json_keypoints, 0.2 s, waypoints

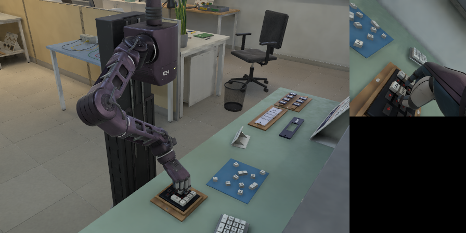R 342 -267 803, 3 -1 -100, 99 -15 4, 15, tips 13 20 105, 12 59 106, 6 37 62, -8 34 54, -18 33 49. Base. Camera 735 -940 1502, -47 75 -47, 85 53 1
{"arm": {"points": [338.2, -266.0, 923.4, 325.3, -264.1, 802.8, 359.5, -269.4, 804.1], "thumb": [12.6, 20.4, 104.7], "index": [12.3, 58.5, 106.0], "middle": [5.6, 36.9, 61.6], "ring": [-7.9, 34.3, 54.1], "little": [-18.2, 32.8, 49.0]}, "base": [0.0, 0.0, 0.000]}

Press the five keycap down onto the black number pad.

{"arm": {"points": [337.9, -265.9, 924.3, 325.2, -264.1, 803.7, 359.0, -269.8, 804.9], "thumb": [12.4, 20.8, 104.7], "index": [12.3, 57.5, 105.0], "middle": [5.6, 37.1, 61.0], "ring": [-7.9, 34.3, 54.3], "little": [-18.0, 32.9, 48.9]}, "base": [0.8, -0.6, 0.000]}
